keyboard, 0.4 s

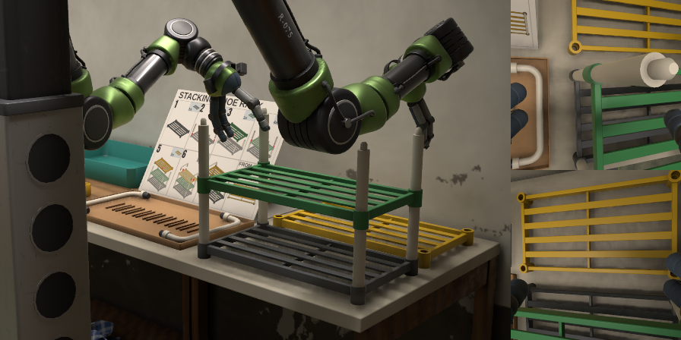R 284 282 1581, -2 91 42, 78 28 -57, 109, tips 0 -64 146, 12 63 147, -12 62 147. L -22 298 1693, 42 91 3, 66 -28 -70, 110, tips 0 64 146, 12 -62 147, -12 -62 147. Base. Camera 541, 0 22 97, 100 -1 0

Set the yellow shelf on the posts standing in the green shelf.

R> s1 L> s1 x1 B 84 -46 0.5
